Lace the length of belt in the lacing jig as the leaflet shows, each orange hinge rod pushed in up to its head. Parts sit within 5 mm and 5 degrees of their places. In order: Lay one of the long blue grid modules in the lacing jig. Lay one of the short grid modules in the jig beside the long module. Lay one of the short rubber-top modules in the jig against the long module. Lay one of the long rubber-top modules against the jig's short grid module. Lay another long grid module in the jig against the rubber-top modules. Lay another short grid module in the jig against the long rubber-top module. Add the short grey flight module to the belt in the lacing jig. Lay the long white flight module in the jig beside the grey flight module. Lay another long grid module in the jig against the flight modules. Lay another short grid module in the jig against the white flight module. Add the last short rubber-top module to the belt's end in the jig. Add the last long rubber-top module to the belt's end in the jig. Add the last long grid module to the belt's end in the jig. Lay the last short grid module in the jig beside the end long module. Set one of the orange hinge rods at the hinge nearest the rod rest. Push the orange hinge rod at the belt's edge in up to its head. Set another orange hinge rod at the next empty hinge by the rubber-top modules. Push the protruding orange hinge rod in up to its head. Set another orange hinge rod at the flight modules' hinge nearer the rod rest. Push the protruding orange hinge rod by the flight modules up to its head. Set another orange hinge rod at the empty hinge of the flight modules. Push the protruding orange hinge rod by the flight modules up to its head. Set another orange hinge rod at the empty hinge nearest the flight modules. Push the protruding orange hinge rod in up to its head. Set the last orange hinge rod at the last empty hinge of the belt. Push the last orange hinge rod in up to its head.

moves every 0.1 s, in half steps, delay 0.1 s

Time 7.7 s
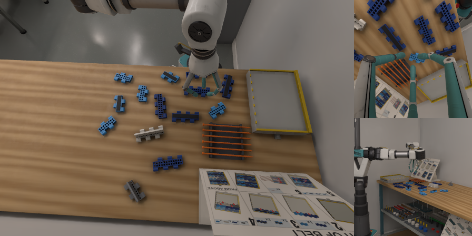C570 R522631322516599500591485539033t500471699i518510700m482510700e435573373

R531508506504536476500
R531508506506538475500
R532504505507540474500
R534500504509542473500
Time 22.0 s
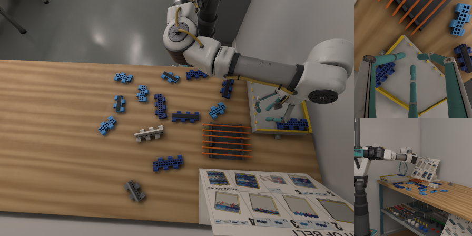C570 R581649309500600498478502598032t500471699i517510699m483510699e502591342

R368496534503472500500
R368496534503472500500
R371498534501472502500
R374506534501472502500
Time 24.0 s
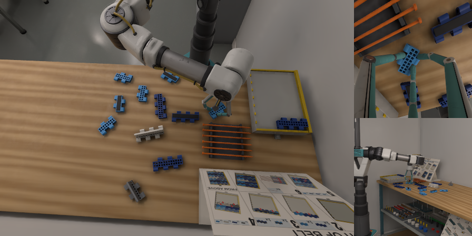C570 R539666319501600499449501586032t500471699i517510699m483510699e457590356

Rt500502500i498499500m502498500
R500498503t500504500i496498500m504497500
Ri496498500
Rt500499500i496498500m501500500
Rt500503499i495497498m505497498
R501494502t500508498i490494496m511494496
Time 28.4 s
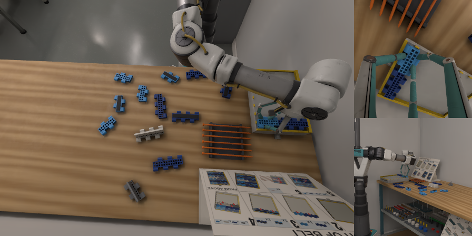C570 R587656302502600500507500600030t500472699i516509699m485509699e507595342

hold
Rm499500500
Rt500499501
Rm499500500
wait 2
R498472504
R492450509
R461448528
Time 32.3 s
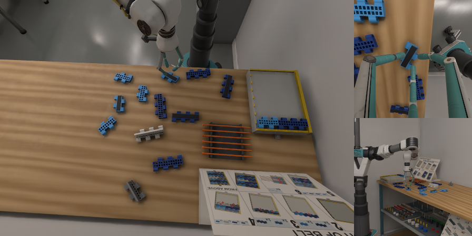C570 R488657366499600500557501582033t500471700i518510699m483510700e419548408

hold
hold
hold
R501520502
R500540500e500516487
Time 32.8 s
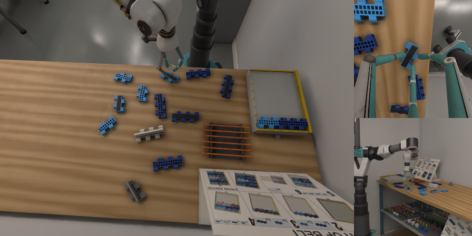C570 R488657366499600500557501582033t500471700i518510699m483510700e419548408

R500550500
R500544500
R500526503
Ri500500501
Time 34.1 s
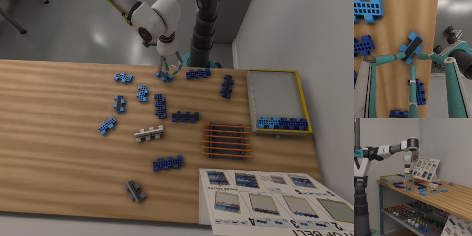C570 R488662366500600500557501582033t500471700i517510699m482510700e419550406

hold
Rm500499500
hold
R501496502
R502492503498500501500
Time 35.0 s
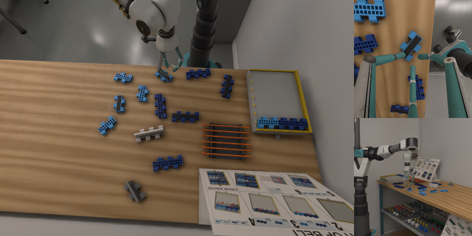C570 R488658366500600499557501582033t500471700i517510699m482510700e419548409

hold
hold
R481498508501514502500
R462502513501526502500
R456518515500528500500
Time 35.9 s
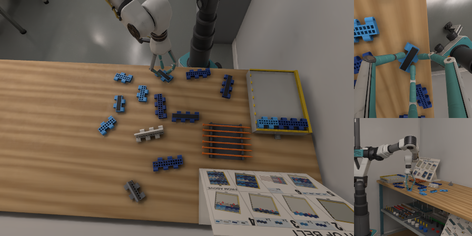C570 R481664368500600500568500573033t500471700i517510699m482510700e419545413

hold
hold
hold
Rt500503500i498499500m503499500
R501500502t500505500i496498500m505498500
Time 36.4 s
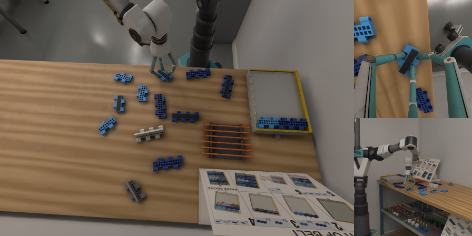C570 R481666368499600500569501573033t500471700i517510699m482510700e419546411

Rt500505500m505498500
Rt500501500i496498500m501499500
Rt500503499i497498499m505497498
R502494503t500508498i491494497m511493496
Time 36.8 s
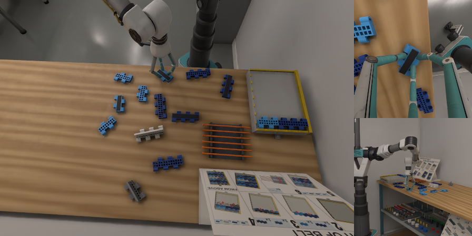C570 R481666368499600500569501573027t500475700i514509700m485509700e419546411

R502474503t500513496i486491494m516491493
R504448502t500513496i485491494m516491494e495490529
R515418496i485492494e495488532
R532402489500496500500e497494518
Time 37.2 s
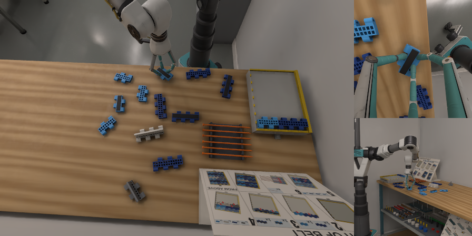C570 R481661368499600500569501573023t500477699i514508699m487508699e419545413

R565412479500492500500t500511497m515490494e505514468
R593436466500486500500e515540416
R616466456500484500500e526568372
R625484451500482500500e541590352
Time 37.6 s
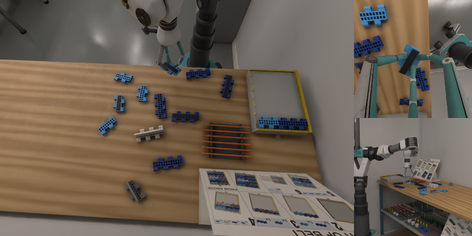C570 R490648365499600499566501575023t500477699i514508699m487508699e419547409

R628494452500482500500e552608351
R628498452500482500500
R629498453499482498500
R629498453499482498500
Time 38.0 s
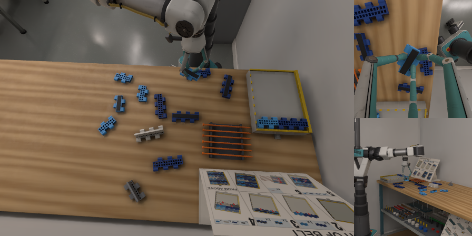C570 R511647356499600500557501582023t500477699i514508699m487508699e428565383

R627498454497482500500
R627498454498482501500
R627498454498482501500
R627496454499482498500
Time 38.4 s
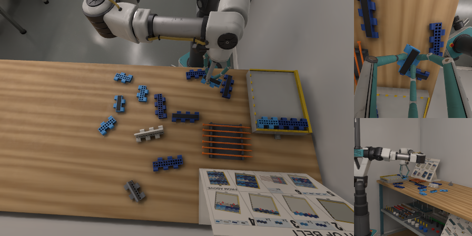C570 R535647346499600500547501588023t500477699i514508699m487508699e447585362

R626496456499482498500
R625496454499482498500
R625498454497482500500e619508453
R626498453497482500500e616494459
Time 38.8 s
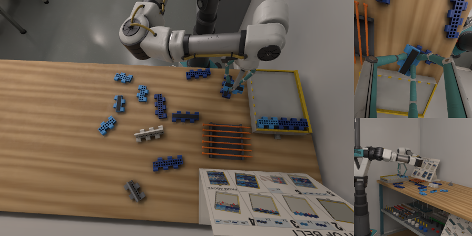C570 R557647337500600500537500593023t500477699i514508699m487508699e470595350

R625496454497480500500i484492494
R625496454499480498500e614488473
R625496454499482498500e613478478
R626496453499482498500
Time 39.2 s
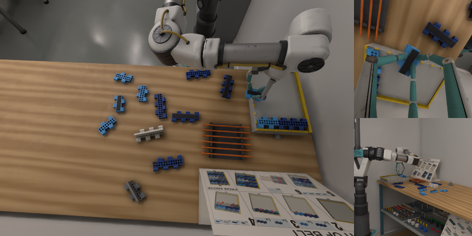C570 R579647328499600500526500597023t500477699i513508699m487508699e491594343

R625496454497482500500
R625498454496482498500
R625498454498482497500
R619498456498482497500
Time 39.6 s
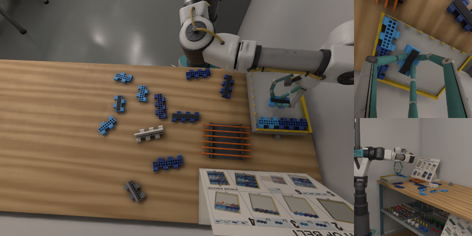C570 R600647320499600500515500599023t500477699i513508699m487508699e513590342

R595508465499486498500
R567518478
R532518489497496500500
R513508497
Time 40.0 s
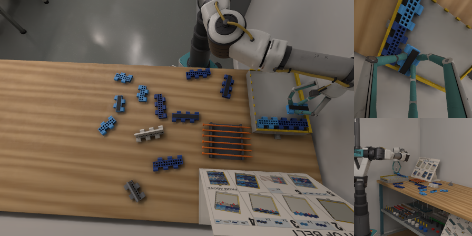C570 R616649313499600500508500600023t500477699i513508699m487508699e532588344

hold
hold
R500496503499500498500
hold
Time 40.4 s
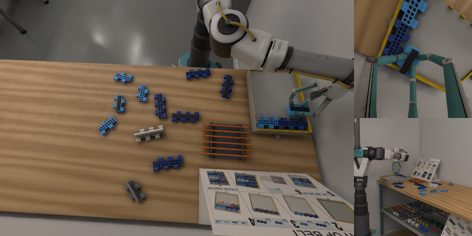C570 R617650313500600499507501600023t500477699i513508699m487508699e534588345

hold
hold
Rt500510498m516492494
hold
R498496504
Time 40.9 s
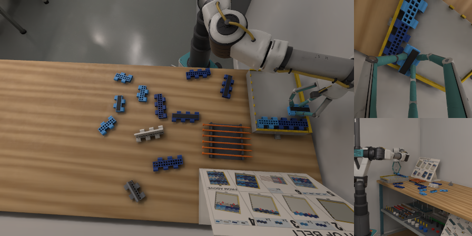C570 R617650313500600499507501600023t500477699i513508699m487508699e533588344

hold
hold
hold
R501510507488500502500t500509498i486492494m514492495
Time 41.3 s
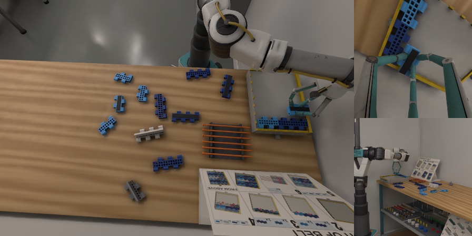C570 R617650313500600499507501600024t500477699i514508699m487508699e533588344

R502520512477500503500t500507498i488493495m512494496
R503528513467498503500t500506499i489495496m510495497
R504524512463498504500t500505499i491496497m509495497
R505518503468500502500m508496497
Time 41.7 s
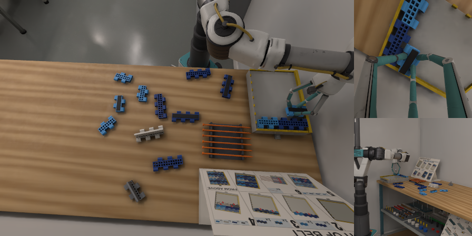C570 R617653313499599485506515599024t500476699i513508699m486508700e531589344

R506510498478500502500t500505499i492496497
R502504490488500502500t500504499i493496497
R500502487m508497497
Ri493497498m507497498
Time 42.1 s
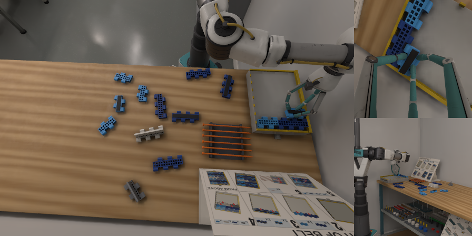C570 R618655311497596473506527596025t500476699i514508699m486508699e531590344

hold
Ri493497498
R500496503
hold
Rt500497500i502501500m498501500
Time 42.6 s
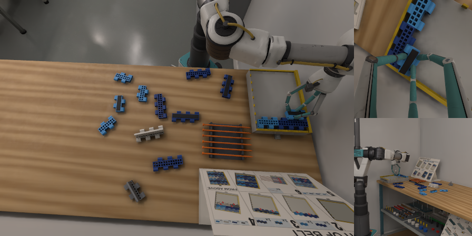C570 R617656310497596473506527596025t500476699i514509699m486508699e531589344

Rt500498500
Rt500498500
Rt500497500i501501500m499501500
hold
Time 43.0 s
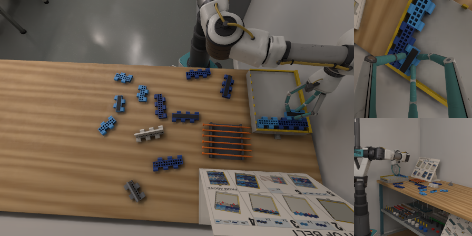C570 R617656310497596473506527596029t500473699i516510699m485509700e531589344

Rt500499500m499500500
hold
Rm499500500
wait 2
R498474504
R492454509500496500500
R471452521503484500500
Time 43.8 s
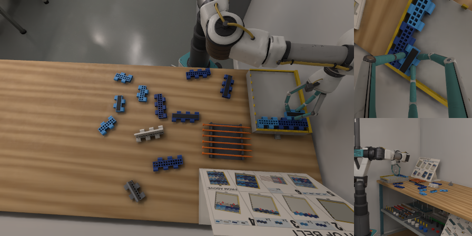C570 R617656310497596473506527596032t500471699i517510699m483510700e531589344

R449470536507470499500
R431488545508460501500
R425496547508456501500
R426496549508456501500
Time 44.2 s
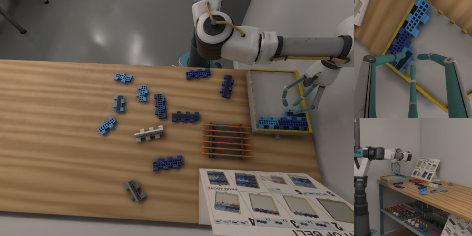C570 R611649315501597475492525597032t500471699i517510699m483510700e521588342

R426496549510456502500
R428496550510456502500
R429496549511456504500
R429498549509456505500
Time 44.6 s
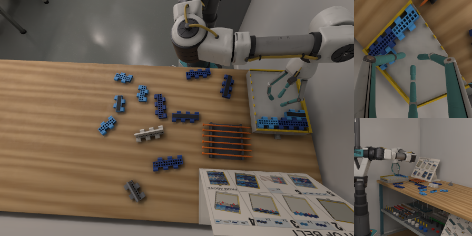C570 R598649323506598481467520592032t500471699i517510699m483510700e505589341

R428498547509458505500
R429498549508458507500
R429498549508456507500
R429498549508456507500
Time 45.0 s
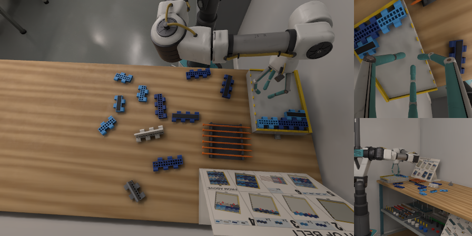C570 R586649332508599488444514581032t500471699i517510699m483510700e492589342

R429498549508456507500
R429498549508456507500
R429496549506456508500
R429498549506456508500
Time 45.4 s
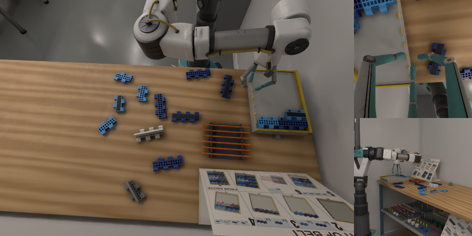C570 R573649340507600494424509564032t500471699i517510699m483510700e481588345

R430498551505458509500
R433508548505460509500
R441516545503462507500
R460536530504474505500
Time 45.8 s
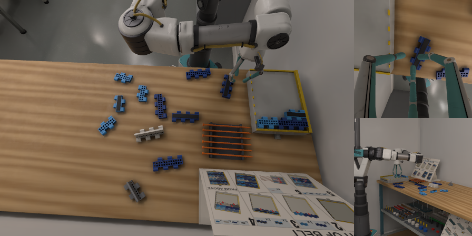C570 R562649348504600498411504545032t500471699i517510699m483510700e471587348

R480546516
R495538507501496502500
hold
R501504504
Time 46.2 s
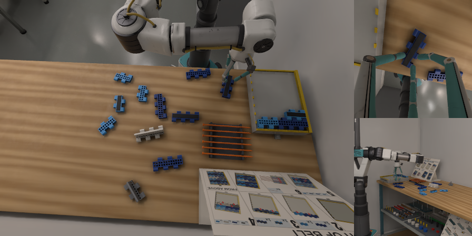C570 R556655352501600500405501532032t500471699i517510699m483510700e466588350

hold
hold
R498520501
R498540501e494504505
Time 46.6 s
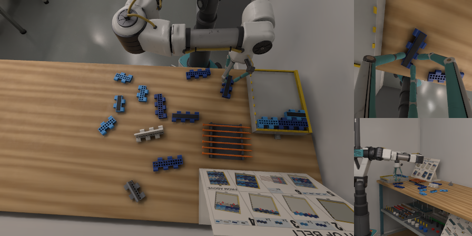C570 R556657352501600500405501532032t500471699i517510699m483510700e466589350

R498552501
R500544503
R500528503
R500512503
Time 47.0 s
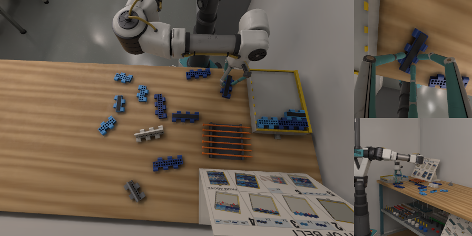C570 R555665352501600500405501532032t500471699i517510699m483510700e466590351

hold
hold
Rt500502500i499499501m503498500
Rt500505500i497498501m505497500
Ri496497500
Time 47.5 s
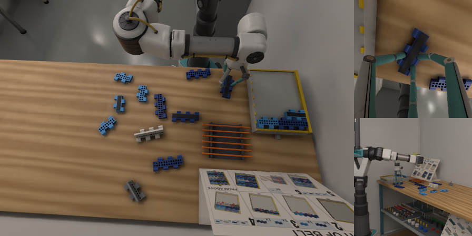C570 R555666352501600500405501532031t500472699i517510699m484510700e466591351

Rt500500501i495497500m501499500
Rt500503499i495497498m505497498
R502494503t500509497i490494495m512493495
R502472503t500514496i485492494m517491493
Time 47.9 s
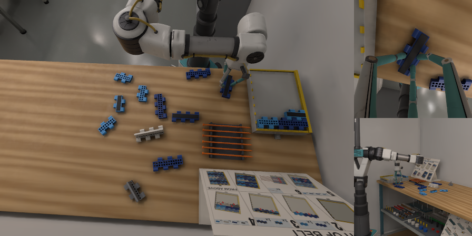C570 R555666352501600500405501532026t500474700i514508700m486508700e466591351

R503444500498502501500i484491494
R511414491498512501500
R523400481500522500500t500511497
R538414467500534500500
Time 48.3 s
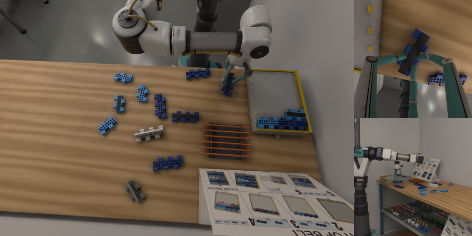C570 R556659352501600499406501534024t500476699i514508699m487508699e467589350

R547440460500540500500
R551468454501546502500
R552484453500548500500
R554492452500548500500
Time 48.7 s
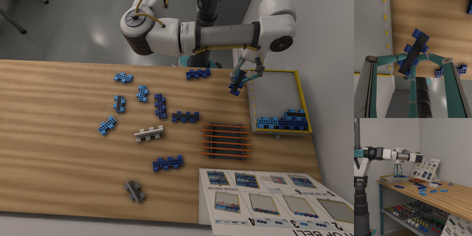C570 R563648345501600500416501554024t500476699i514508699m487508699e475587347

R554496452498548501500
R552496450498548501500
R554498452497548500500
R552498453499546498500i484493494m516490494
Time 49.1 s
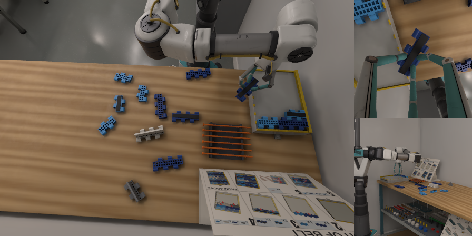C570 R572647336500600500435500576024t500476699i514508699m487508699e485587344

R552498453499546498500e551494490
R551498452499546498500e549494491
R551496452497548500500
R552498453498548501500
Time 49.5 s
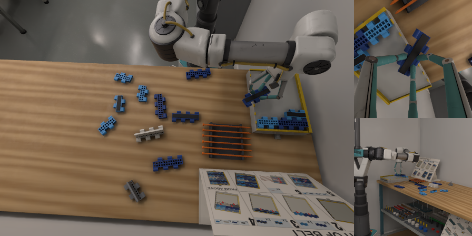C570 R581647327500600500458500591024t500476699i513509699m487507699e494587342

R552496453498548501500
R554496452500548500500
R552498453499546498500
R543508461499540498500
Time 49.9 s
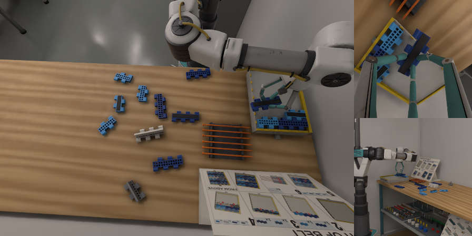C570 R589647319499600500482500598024t500476699i513509699m487507699e505587341

R533518471497530500500
R520518484497518500500
hold
hold
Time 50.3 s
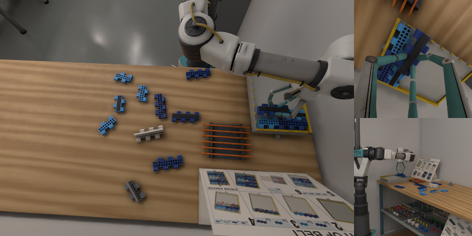C570 R596650312500600500506500600024t500476699i513509699m487507699e512587341

Ri485492495m517492494
hold
R500498503497500500500t500510497i487492495m515492494
R499502506486496501500t500507498i488494496m512493495
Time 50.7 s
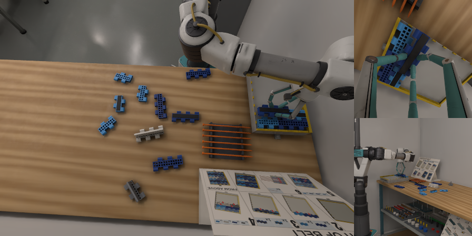C570 R596650312500600499507501600024t500476699i513509699m487508699e513587341

R500508510473492501500t500506499i490495497m511494496
R501512514461492503500t500505499i491496497m510495497
R502514516458496502500t500505499i492496497m509495497
R503514513467500503500t500505499m508495497
